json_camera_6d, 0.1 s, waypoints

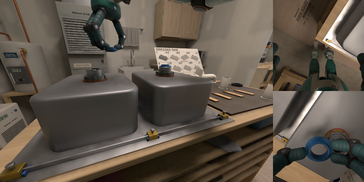R -81 -129 294, 0 94 34, -52 29 -80, 35, tips 0 -26 129, 12 25 130, -12 25 130. L -309 -180 49, 0 94 34, 70 -25 67, 126, tips 0 75 145, 12 -74 147, -12 -74 147. Base. Head -46 20. Camera 197, 0 -94 -34
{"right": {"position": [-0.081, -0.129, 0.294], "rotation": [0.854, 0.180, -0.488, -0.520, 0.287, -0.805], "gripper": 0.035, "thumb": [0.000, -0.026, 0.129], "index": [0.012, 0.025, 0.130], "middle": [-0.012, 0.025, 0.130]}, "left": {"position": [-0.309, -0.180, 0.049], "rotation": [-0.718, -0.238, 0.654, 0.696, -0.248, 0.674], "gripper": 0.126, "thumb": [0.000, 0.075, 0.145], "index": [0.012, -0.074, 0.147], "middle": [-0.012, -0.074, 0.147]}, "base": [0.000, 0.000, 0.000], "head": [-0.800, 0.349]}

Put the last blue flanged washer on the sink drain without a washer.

{"right": {"position": [-0.144, -0.110, 0.285], "rotation": [0.854, 0.179, -0.488, -0.520, 0.290, -0.803], "gripper": 0.020, "thumb": [0.000, -0.024, 0.128], "index": [0.012, 0.024, 0.129], "middle": [-0.012, 0.023, 0.129]}, "left": {"position": [-0.308, -0.179, 0.049], "rotation": [-0.718, -0.238, 0.654, 0.696, -0.246, 0.674], "gripper": 0.126, "thumb": [0.000, 0.075, 0.145], "index": [0.012, -0.074, 0.147], "middle": [-0.012, -0.074, 0.147]}, "base": [0.000, 0.000, 0.000], "head": [-0.794, 0.345]}
